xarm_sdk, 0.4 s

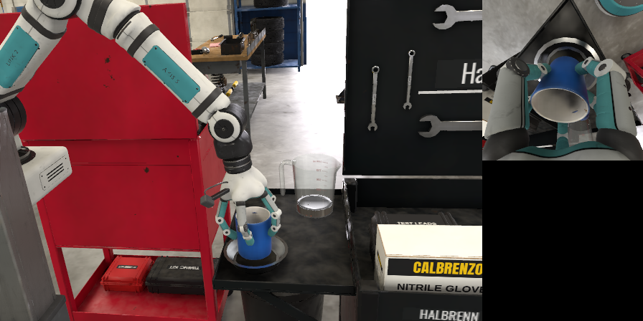R 40 -591 1062, 0 -16 -99, 100 -7 1, 71, tips 0 -43 146, 42 -13 146, 26 36 146, -25 35 146, -41 -13 146. Camera -818 -723 1581, 91 16 -38, 15 -99 -6
arm.set_servo_cartesian([40.2, -591.4, 1062.0, 179.4, 9.1, 86.0])
arm.set_gripper_position(381)
arm.move_thumb(0.0, -43.2, 145.8)
arm.move_index(42.5, -13.1, 146.0)
arm.move_middle(25.7, 35.6, 145.9)
arm.move_ring(-25.5, 35.0, 145.8)
arm.move_little(-41.3, -13.3, 145.8)

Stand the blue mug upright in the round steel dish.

arm.set_servo_cartesian([40.6, -591.9, 1042.5, 179.4, 9.2, 86.0])
arm.set_gripper_position(301)
arm.move_thumb(0.0, -23.0, 138.6)
arm.move_index(10.4, -2.5, 132.0)
arm.move_middle(4.6, 10.9, 132.1)
arm.move_ring(-6.1, 10.5, 133.0)
arm.move_little(-12.5, -3.8, 133.7)
